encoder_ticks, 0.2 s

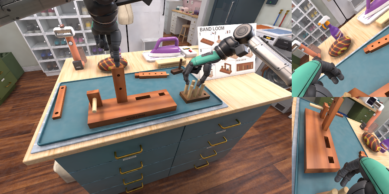R joints 76 46 -49 70 100 -84 -46, 586 -242 112, -6 8 -99, 40 92 5, 29, tips 15 25 125, 24 69 126, 6 69 126, -10 40 66, -22 39 60. L joints 111 29 -81 93 67 -95 72, 566 66 234, 0 -1 -100, -98 -21 0, 58, tips 15 -10 124, 23 -83 125, 6 -83 126, -10 -40 66, -21 -39 59. Torso joints 241. Base. Head -4 33. Camera 145 -6 414, 76 -6 -65, -7 -100 1
2918,2571,1485,2844,3187,1087,1523,29,15,25,125,24,69,126,6,69,126,-10,40,66,-22,39,60,3309,2377,1127,3104,2808,968,2873,58,15,-10,124,23,-83,125,6,-83,126,-10,-40,66,-21,-39,59,241,0,0,2048,2004,2424

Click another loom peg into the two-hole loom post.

2910,2567,1481,2839,3181,1091,1518,19,15,31,124,24,64,126,6,63,126,-10,41,65,-22,39,60,3294,2386,1121,3120,2797,976,2884,50,15,-15,124,23,-78,125,6,-78,126,-10,-40,66,-21,-39,59,241,0,0,2048,2004,2424
